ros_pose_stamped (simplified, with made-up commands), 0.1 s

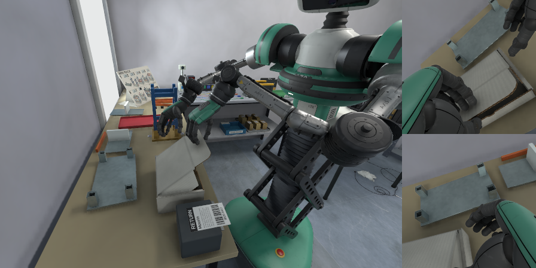R 526 -221 163, 29 68 -67, 76 -59 -28, 64, tips 15 8 125, 21 87 126, 4 87 126, -12 87 122, -27 85 110. L 467 -78 196, -9 3 -100, -96 25 9, 18, tips 15 -30 124, 21 -63 125, 4 -63 125, -12 -64 122, -28 -66 109. Base. Camera 735 396 501, -44 -77 -47, -88 48 4
right_pose: {position: {x: 0.5258, y: -0.2210, z: 0.1633}, orientation: {x: -0.844, y: -0.350, z: -0.291, w: 0.284}}
right_gripper: {position: 0.0640}
right_thumb: {thumb_x: 0.0148, thumb_y: 0.0075, thumb_z: 0.1249}
right_index: {index_x: 0.0209, index_y: 0.0866, index_z: 0.1256}
right_middle: {middle_x: 0.0041, middle_y: 0.0866, middle_z: 0.1257}
right_ring: {ring_x: -0.0123, ring_y: 0.0872, ring_z: 0.1216}
right_little: {little_x: -0.0265, little_y: 0.0852, little_z: 0.1103}
left_pose: {position: {x: 0.4665, y: -0.0778, z: 0.1957}, orientation: {x: 0.610, y: -0.791, z: -0.040, w: 0.025}}
left_gripper: {position: 0.0184}
left_thumb: {thumb_x: 0.0149, thumb_y: -0.0297, thumb_z: 0.1242}
left_index: {index_x: 0.0209, index_y: -0.0633, index_z: 0.1253}
left_middle: {middle_x: 0.0042, middle_y: -0.0629, middle_z: 0.1248}
left_ring: {ring_x: -0.0120, ring_y: -0.0641, ring_z: 0.1218}
left_little: {little_x: -0.0277, little_y: -0.0659, little_z: 0.1094}
base: {forward: 0.0000, left: 0.0000, turn_left: 0.000}

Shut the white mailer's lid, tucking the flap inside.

right_pose: {position: {x: 0.5536, y: -0.2031, z: 0.1585}, orientation: {x: -0.828, y: -0.402, z: -0.241, w: 0.307}}
right_thumb: {thumb_x: 0.0149, thumb_y: 0.0076, thumb_z: 0.1249}
right_index: {index_x: 0.0209, index_y: 0.0867, index_z: 0.1256}
right_middle: {middle_x: 0.0041, middle_y: 0.0868, middle_z: 0.1258}
right_ring: {ring_x: -0.0123, ring_y: 0.0874, ring_z: 0.1216}
right_little: {little_x: -0.0277, little_y: 0.0882, little_z: 0.1097}
left_pose: {position: {x: 0.4530, y: -0.0744, z: 0.1763}, orientation: {x: 0.610, y: -0.792, z: -0.019, w: 0.010}}
left_gripper: {position: 0.0238}
left_thumb: {thumb_x: 0.0149, thumb_y: -0.0273, thumb_z: 0.1242}
left_index: {index_x: 0.0209, index_y: -0.0658, index_z: 0.1253}
left_middle: {middle_x: 0.0043, middle_y: -0.0671, middle_z: 0.1252}
left_ring: {ring_x: -0.0120, ring_y: -0.0665, ring_z: 0.1218}
left_little: {little_x: -0.0277, little_y: -0.0684, little_z: 0.1094}
base: {forward: 0.0000, left: 0.0001, turn_left: 0.000}
